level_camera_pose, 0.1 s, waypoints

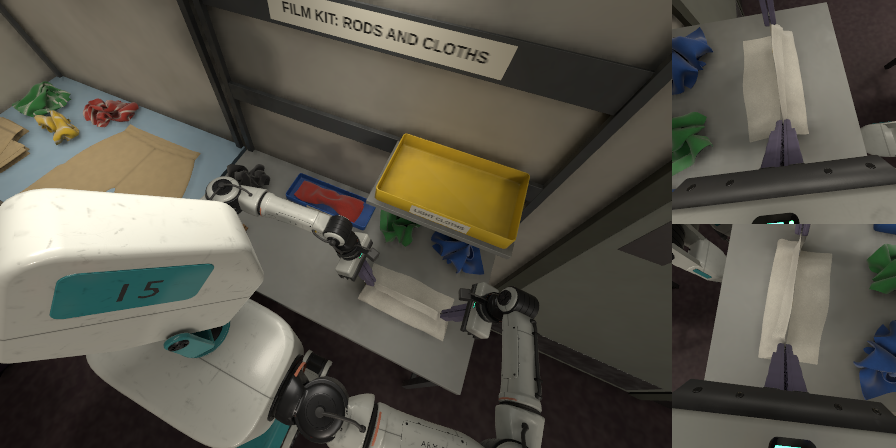R 313 899 204, -27 95 13, 44 1 90, 2. L 99 900 310, 38 90 -19, -44 0 -90, 2. Base. Camera 973, -1 87 49, 100 1 0
R578725301473595513544501590002 L525725327538590481456500410002 B500500500

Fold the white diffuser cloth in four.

R582732306465592517544500590000 L528732333538591482456500410000
